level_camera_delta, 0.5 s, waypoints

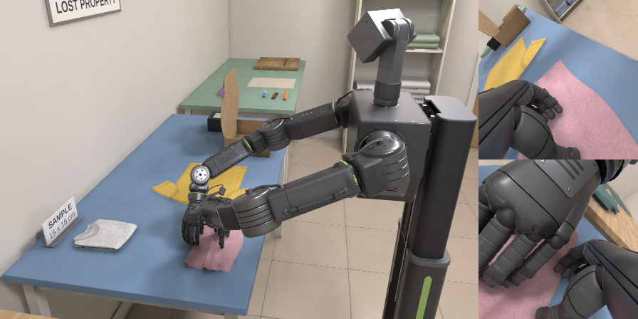R -143 808 1125, 0 100 -1, -19 0 -98, 48, tips 13 9 104, 18 69 105, 3 70 105, -10 70 103, -23 72 92. L -59 808 1108, 0 100 0, -19 0 -98, 48, tips 12 -9 104, 17 -70 105, 3 -70 105, -10 -70 103, -23 -72 91. Base. Camera 821, 0 42 91, 100 1 0

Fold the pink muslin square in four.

R500502501500500500487t500506500i500493500m500492500r500491500l500492500 L500502500500500500487t500493500i500507500m500508500r500509500l500511500 B500500500
